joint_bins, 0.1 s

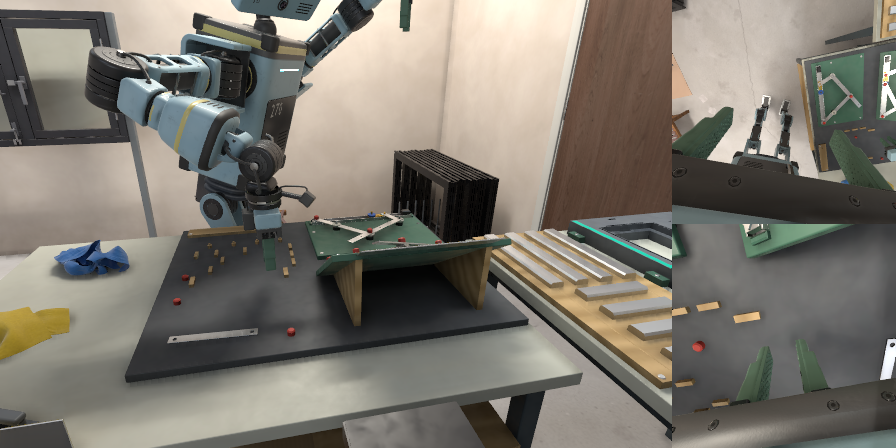R joints 94 101 -105 107 84 -64 -21, 275 -578 76, 0 1 -100, 47 -88 0, 28. L joints 142 0 -87 46 -64 116 -126, 483 16 556, 0 0 -100, 0 -100 0, 110. Torso joints 482. Base. Camera 571 -1240 445, -21 90 -38, 97 23 0

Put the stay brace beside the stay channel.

131 128 125 113 135 129 114 65 128 128 128 128 128 128 128 255 128 128 128 128
